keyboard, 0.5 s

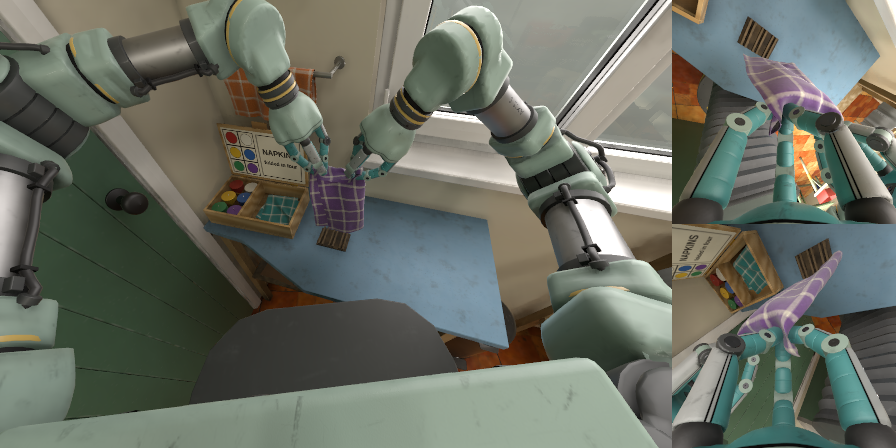R 38 298 370, -44 88 20, 23 32 -92, 1, tips 0 -9 145, 8 5 145, -7 3 145. L -34 300 386, 34 94 4, 63 -26 73, 0, tips 0 6 148, 8 -6 149, -6 -1 147. Base. Head -6 52. Camera 622, 0 79 62, 100 0 0

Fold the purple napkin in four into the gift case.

R> a92 r2 w36 i1 e1 L> a91 r3 w36 i1 z19
